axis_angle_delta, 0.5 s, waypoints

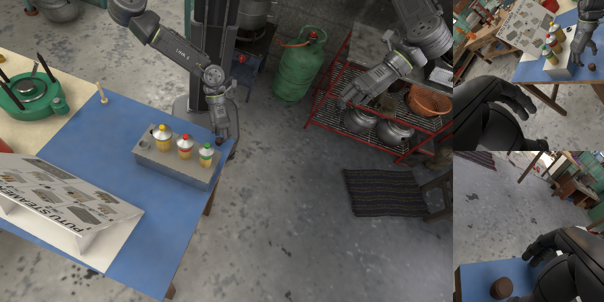R 533 15 80, 0 0 -100, 94 35 0, 46, tips 12 10 104, 20 69 106, 6 69 105, -8 34 55, -18 33 50. L 605 320 347, 0 0 -100, -42 91 0, 32, tips 13 -17 105, 20 -62 105, 5 -62 105, -8 -34 56, -18 -33 50. Base. Camera 1053 -87 805, -52 14 -84, 4 99 14

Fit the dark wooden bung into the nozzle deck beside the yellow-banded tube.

right position: 0.1 0.0 -4.5; rotation: 0.26 -0.90 -0.36 0.1; gripper: 3.3; thumb: 0.0 0.7 0.0; index: -0.1 -0.5 0.0; middle: 0.0 -0.5 0.0; ring: 0.0 0.0 0.0; little: 0.1 0.0 0.0
left position: 0.0 0.0 0.0; gripper: 3.2; thumb: 0.0 0.0 0.0; index: 0.0 0.0 0.0; middle: 0.0 0.0 0.0; ring: 0.0 0.0 0.0; little: 0.0 0.0 0.0
base: 0.0 0.0 0.0
